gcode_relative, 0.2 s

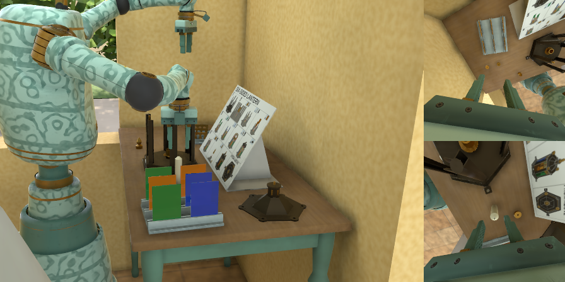R 409 -188 914, 0 0 -100, 100 -10 0, 42. L 517 328 1161, 0 0 -100, -60 -80 1, 43. Base. Camera 206 -1505 1336, 22 93 -29, 97 -22 2

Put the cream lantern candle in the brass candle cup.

T1 G91 G1 X0.5 Y-0.6 Z-2.0
